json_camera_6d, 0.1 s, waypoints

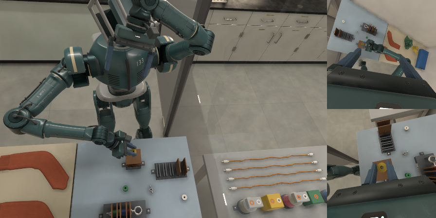R -141 197 1013, 55 44 71, 13 80 -59, 26. L -114 -123 668, -30 87 38, -88 -9 -47, 110. Base. Camera 1153, 12 -55 -83
{"right": {"position": [-0.141, 0.197, 1.013], "rotation": [0.829, -0.410, -0.381, 0.125, 0.800, -0.587], "gripper": 0.026}, "left": {"position": [-0.114, -0.123, 0.668], "rotation": [0.371, 0.476, -0.797, -0.880, -0.095, -0.466], "gripper": 0.110}, "base": [0.000, 0.000, 0.000]}

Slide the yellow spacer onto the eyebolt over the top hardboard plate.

{"right": {"position": [-0.143, 0.204, 1.023], "rotation": [0.829, -0.409, -0.381, 0.125, 0.800, -0.587], "gripper": 0.000}, "left": {"position": [-0.113, -0.123, 0.668], "rotation": [0.373, 0.469, -0.800, -0.879, -0.099, -0.467], "gripper": 0.110}, "base": [0.000, 0.000, 0.000]}
